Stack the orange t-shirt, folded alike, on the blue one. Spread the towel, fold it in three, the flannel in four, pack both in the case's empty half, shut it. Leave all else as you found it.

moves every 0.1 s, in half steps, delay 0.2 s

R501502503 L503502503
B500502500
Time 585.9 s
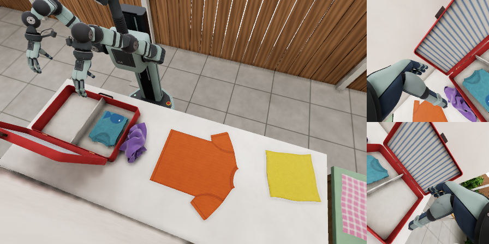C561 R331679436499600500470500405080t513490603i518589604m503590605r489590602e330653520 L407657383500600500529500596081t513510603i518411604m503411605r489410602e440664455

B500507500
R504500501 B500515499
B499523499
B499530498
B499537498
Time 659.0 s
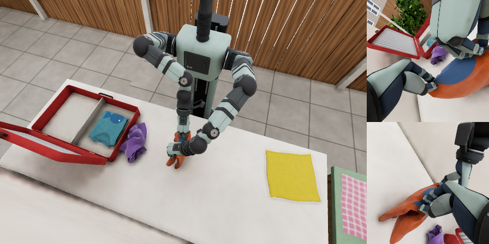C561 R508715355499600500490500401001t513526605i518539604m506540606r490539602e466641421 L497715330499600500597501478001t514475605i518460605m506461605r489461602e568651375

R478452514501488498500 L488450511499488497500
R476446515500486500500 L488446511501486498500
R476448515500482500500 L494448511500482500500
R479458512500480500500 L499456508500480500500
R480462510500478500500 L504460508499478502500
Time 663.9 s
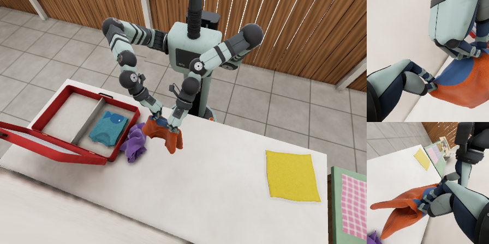C561 R473684364493599488592501460000t516527605i518541605m505539605r490538602e425635444 L493683347493599488550514586001t512474605i518461605m507460606r489461603e563620412

B496436515
B496433516
B496431516
B495432516
B495429517
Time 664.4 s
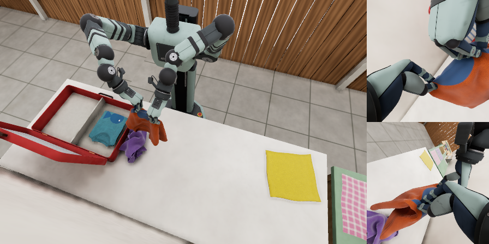C561 R449684375494599488594501465000t516527605i518541605m505539605r490538602e397635452 L470683358494599488545514588001t512474605i518461605m507460606r489461603e536620427

B495430517
B496432516
B496436515
B496439514
B496443513
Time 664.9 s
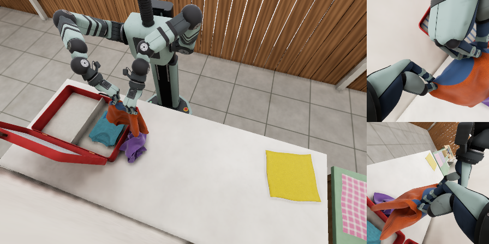C561 R422684385495599487596501471000t516527605i518541605m505539605r490538602e366635459 L444683370495599487540514591001t512474605i518461605m507460606r489461603e507620442

B496448512
B497455510
B497461509
B498469507
B498477506
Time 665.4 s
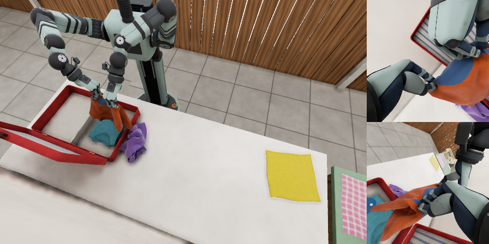C561 R402684391496599487597501475000t517527605i518541605m505539605r490538602e344635463 L424683377496599487536514592001t512474605i518461605m507460606r489461603e485620452

B499484504
hold
hold
hold
hold
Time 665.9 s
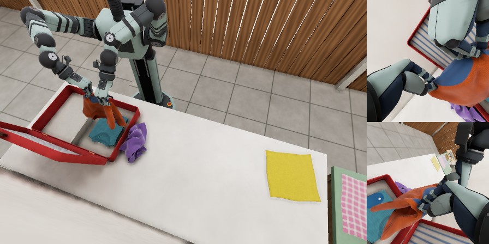C561 R395684393496599487597501476000t517527605i518541605m505539605r490538602e337635464 L418683379496599487535514593001t512474605i518461605m507460606r489461603e479620454

hold
hold
hold
hold
hold
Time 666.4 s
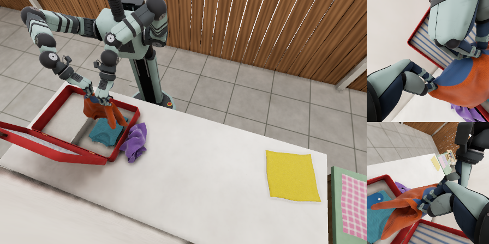C561 R395684393496599487597501476000t517527605i518541605m505539605r490538602e337635463 L418683379496599487535514593001t512474605i518461605m507460606r489461603e479620454

hold
hold
hold
hold
hold
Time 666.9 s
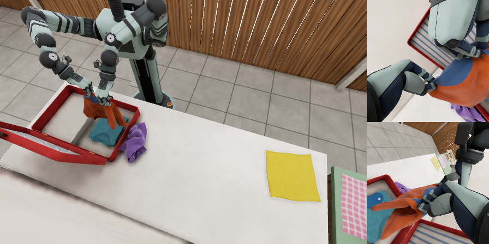C561 R395684393496599487597501476000t517527605i518541605m505539605r490538602e337635463 L418683379496599487535514593001t512474605i518461605m507460606r489461603e479620454

hold
hold
hold
hold
B507499500
B518497500
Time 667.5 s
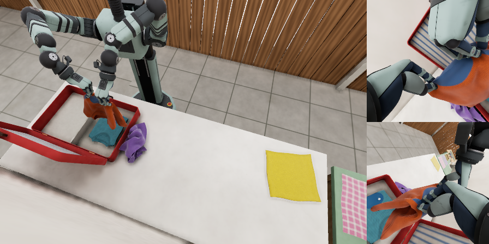C561 R395684393496599487597501476000t517527605i518541605m505539605r490538602e337635464 L418683379496599487535514593001t512474605i518461605m507460606r489461603e479620454

B529495500
B534494499
B531495499
B520497500
hold
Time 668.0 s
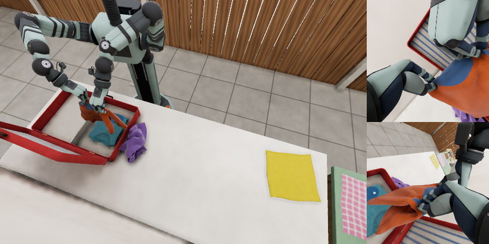C561 R390685379496599488597501476000t517527605i518541605m505539605r490538602e333635451 L413684365496599487535513593001t512474605i518461605m507460606r489461603e474620442

hold
hold
hold
hold
hold
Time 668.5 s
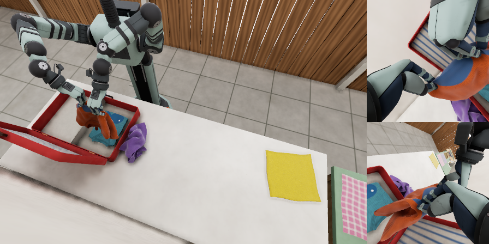C561 R391684380496599487597501476000t517527605i518541605m505539605r490538602e332635449 L413683366495599486535514593001t512474605i518461605m507460606r489461603e474620440

hold
hold
hold
hold
hold
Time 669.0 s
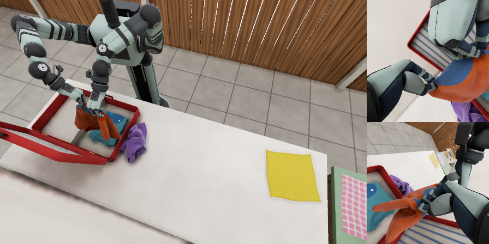C561 R390684379496599487597501476000t517527605i518541605m505539605r490538602e332635449 L413683365496599487535514593001t512474605i518461605m507460606r489461603e474620440

hold
hold
R488502498500498500500 L488502498500498500500
R472504489503496499500 L473504491503496499500
R457510477503494499500 L460510482504494499500
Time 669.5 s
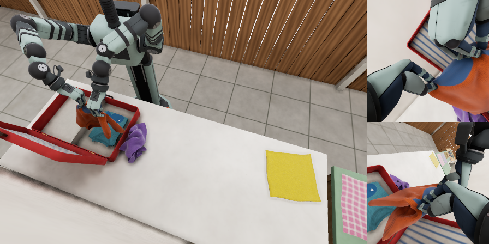C561 R390684379496599487597501477000t517527605i518541605m505539605r490538602e332635449 L412683364496599487534514593001t512474605i518461605m507460606r489461603e473620440

R450514473504492499500 L455516478504494499500
R452518473504492499500 L456520479504492499500
R460520476504492499500 L461522483503492499500
R465524478504492499500 L465524484503492499500
R468526477503492499500 L472528484503492499500
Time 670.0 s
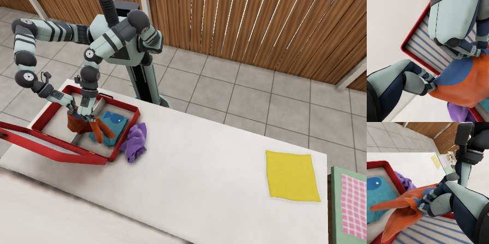C561 R378688372497600491599501483000t517527605i518541605m505539605r490538602e333639446 L402687359497600491529510595001t511474605i518461604m507460606r489461603e459624435

R474530477503494499500 L479530482504492499500
R480532477504494501500 L482534484504492499500
R484538478504492501500 L486538485504492501500
R485540480503492499500 L490542486502494501500
R488542485503494499500 L493542489503494499500
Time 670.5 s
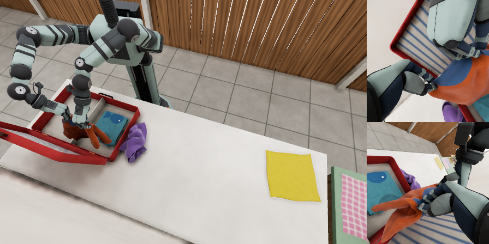C561 R371696365498600494599501490000t517527605i518541605m505538605r490538602e337645439 L396695355499600494522506597001t511474605i518461604m507460606r489461603e450630430

R492542487502494501500 L494542494503494499500
R495536490502494501500 L497534497502494501500
R497526495 L501526498
R502514501 L502514501500498500500
R501506503500500500500 L501506503
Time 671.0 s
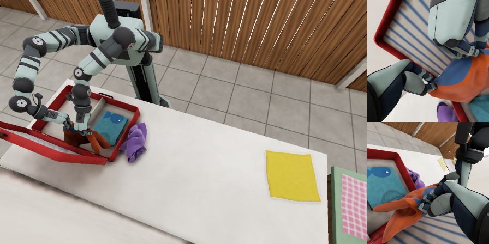C561 R369705362499600496600500495000t517527605i518541605m505538605r490538602e340652434 L394705352499600496517504598001t511474605i518461604m507460606r489461603e446635426

hold
hold
hold
hold
R503500503
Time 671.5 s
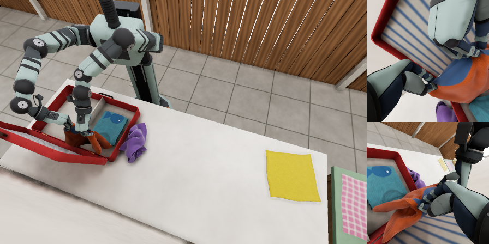C561 R369706362499600496600500495000t517527605i518541605m505538605r490538602e340653434 L394705352499600496517504598001t511474605i518461604m507460606r489461603e445635426

L504500501
hold
hold
hold
R501500503
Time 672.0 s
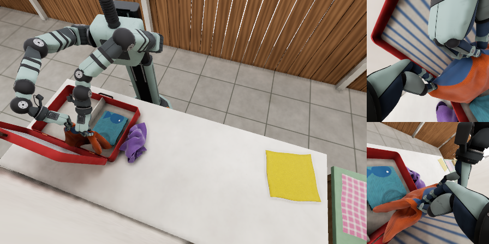C561 R369705362499600496600500495000t517527605i518541605m505538605r490538602e340653434 L394705352499600496517504598001t511474605i518461604m507460606r489461603e446635426

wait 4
R500508494 L499506496
R500514487 L499514489
R503520491 L501520490
R506522500 L505522497500502500500
R509522518500504500500 L508522513500504500500
